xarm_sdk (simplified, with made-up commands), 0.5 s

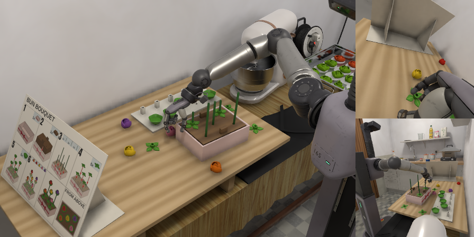R 380 -442 218, 12 34 -93, 93 -37 -1, 21, tips 12 16 104, 12 63 105, 6 36 62, -8 34 55. Base. Camera 908 656 1167, -35 -72 -59, -90 43 2
arm.set_servo_cartesian([379.7, -441.8, 217.5, -179.3, -21.3, 68.2])
arm.set_gripper_position(225)
arm.move_thumb(12.4, 15.6, 104.2)
arm.move_index(12.4, 63.1, 105.3)
arm.move_middle(5.7, 36.1, 62.2)
arm.move_ring(-8.0, 34.1, 54.9)
base.move(0.0, 0.0, 0.0)

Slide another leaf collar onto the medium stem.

arm.set_servo_cartesian([445.3, -492.6, 165.9, -179.9, -22.0, 61.8])
arm.set_gripper_position(230)
arm.move_thumb(12.2, 15.7, 104.2)
arm.move_index(12.4, 62.9, 105.3)
arm.move_middle(5.7, 36.7, 61.7)
arm.move_ring(-8.0, 34.1, 55.1)
base.move(0.0, -0.1, 0.0)
